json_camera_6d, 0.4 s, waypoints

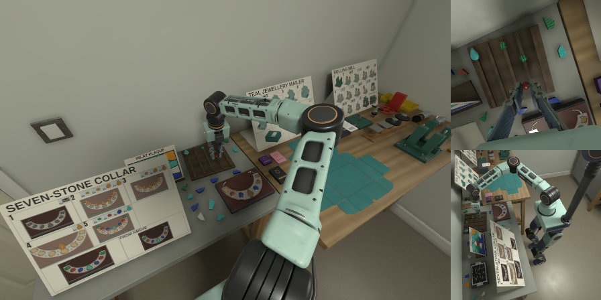R -43 18 895, -4 65 76, 93 -25 26, 19. Base. Head -29 43. Camera 1556, 0 -73 -68
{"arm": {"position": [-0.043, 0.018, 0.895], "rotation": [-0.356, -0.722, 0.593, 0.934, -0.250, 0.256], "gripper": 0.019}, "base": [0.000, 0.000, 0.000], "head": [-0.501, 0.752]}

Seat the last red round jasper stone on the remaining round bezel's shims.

{"arm": {"position": [0.087, 0.080, 0.830], "rotation": [-0.324, -0.724, 0.609, 0.946, -0.228, 0.232], "gripper": 0.018}, "base": [0.000, 0.000, 0.000], "head": [-0.501, 0.752]}
